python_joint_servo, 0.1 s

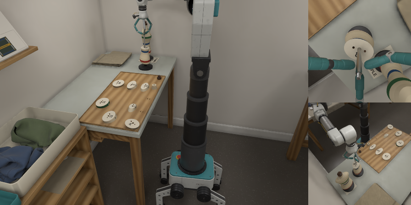R joints 46 84 -50 70 -93 85 -124, 430 -656 1062, 0 0 -100, 31 -95 0, 17, tips 0 -15 167, 13 8 168, -13 8 167. Torso joints 529. Base. Camera 44 1159 1652, 15 -83 -55, -99 -16 -3
arm.servo_j([0.808, 1.474, -0.876, 1.217, -1.618, 1.483, -2.167])
arm.gripper.move(0.017)
arm.move_thumb(0.000, -0.015, 0.167)
arm.move_index(0.013, 0.008, 0.168)
arm.move_middle(-0.013, 0.008, 0.167)
torso.move(0.529)
base.move(0.000, 0.000, 0.000)

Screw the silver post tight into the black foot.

arm.servo_j([0.804, 1.473, -0.869, 1.216, -1.619, 1.486, -2.779])
arm.move_index(0.013, 0.008, 0.167)
arm.move_middle(-0.012, 0.008, 0.167)
